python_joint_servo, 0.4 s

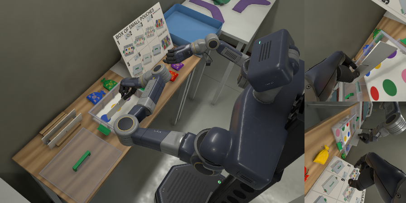R joints 87 60 -77 114 87 -52 -88, 500 -260 193, 81 -7 -58, 8 100 0, 25, tips 15 19 124, 15 74 125, 6 44 74, -10 40 66, -22 39 60. L joints 6 78 -86 84 27 -106 64, 551 48 136, 10 46 -88, -99 -5 -14, 0, tips 15 -40 124, 17 -53 125, 6 -45 63, -10 -43 55, -22 -41 51. Torso joints 536. Base. Camera 97 636 1086, 28 -54 -79, -83 -55 9
right.servo_j([1.510, 1.055, -1.349, 1.998, 1.516, -0.914, -1.540])
right.gripper.move(0.025)
right.move_thumb(0.015, 0.019, 0.124)
right.move_index(0.015, 0.074, 0.125)
right.move_middle(0.006, 0.044, 0.074)
right.move_ring(-0.010, 0.040, 0.066)
right.move_little(-0.022, 0.039, 0.060)
left.servo_j([0.099, 1.358, -1.495, 1.470, 0.466, -1.848, 1.124])
left.gripper.move(0.000)
left.move_thumb(0.015, -0.040, 0.124)
left.move_index(0.017, -0.053, 0.125)
left.move_middle(0.006, -0.045, 0.063)
left.move_ring(-0.010, -0.043, 0.055)
left.move_little(-0.022, -0.041, 0.051)
torso.move(0.536)
base.move(0.000, 0.000, 0.000)

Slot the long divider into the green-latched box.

right.gripper.move(0.024)
right.move_middle(0.006, 0.043, 0.075)
right.move_little(-0.021, 0.039, 0.060)
left.servo_j([0.096, 1.332, -1.527, 1.479, 0.400, -1.864, 1.202])
left.move_thumb(0.017, -0.050, 0.121)
left.move_index(0.018, -0.044, 0.122)
left.move_ring(-0.010, -0.044, 0.055)
